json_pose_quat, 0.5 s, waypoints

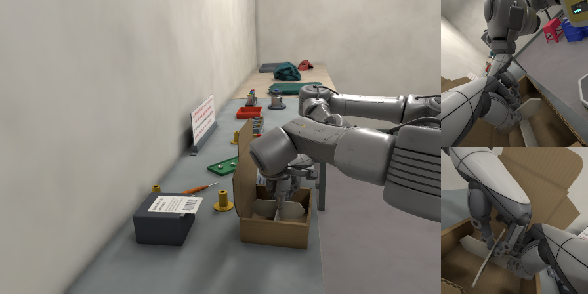R 540 101 44, 14 17 -98, 99 -5 13, 0, tips 17 42 133, 26 56 135, 7 56 135, -11 47 60. L 534 154 68, 10 -14 -99, 1 99 -14, 0, tips 18 -45 134, 27 -59 135, 7 -59 135, -11 -46 60. Base. Camera 418 958 509, 29 -90 -33, -96 -29 -7
{"right": {"position": [0.540, 0.101, 0.044], "rotation": [0.012, -0.716, -0.690, -0.109], "gripper": 0.000, "thumb": [0.017, 0.042, 0.133], "index": [0.026, 0.056, 0.135], "middle": [0.007, 0.056, 0.135], "ring": [-0.011, 0.047, 0.060]}, "left": {"position": [0.534, 0.154, 0.068], "rotation": [0.053, 0.000, 0.996, -0.069], "gripper": 0.000, "thumb": [0.018, -0.045, 0.134], "index": [0.027, -0.059, 0.135], "middle": [0.007, -0.059, 0.135], "ring": [-0.011, -0.046, 0.060]}, "base": [0.000, 0.000, 0.000]}

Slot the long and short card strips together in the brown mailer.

{"right": {"position": [0.540, 0.101, 0.045], "rotation": [0.013, -0.716, -0.690, -0.110], "thumb": [0.020, 0.067, 0.122], "index": [0.022, 0.042, 0.129], "middle": [0.006, 0.046, 0.129], "ring": [-0.011, 0.046, 0.060]}, "left": {"position": [0.535, 0.156, 0.085], "rotation": [0.037, -0.005, 0.998, -0.058], "gripper": 0.003, "thumb": [0.017, -0.042, 0.134], "index": [0.027, -0.061, 0.135], "middle": [0.006, -0.060, 0.135], "ring": [-0.011, -0.046, 0.061]}}
